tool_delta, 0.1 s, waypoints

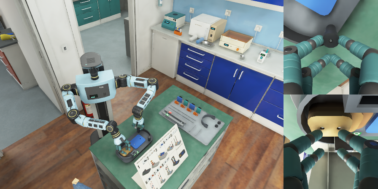R -125 1235 743, 44 81 -39, 67 0 74, 24, tips 19 -21 131, 19 20 131, -19 20 131, -19 -20 131. L -30 1234 965, 3 99 11, -97 0 25, 20, tips 19 18 130, 19 -18 130, -19 -4 130, -19 5 130. Base. Camera 1314, 0 67 74, 100 1 0

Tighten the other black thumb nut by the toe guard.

R503499505501501500504t501498501i500504502m500500500r500500500 L502495500503500531485t500476489i500534480m500532476r500469476 B500500500
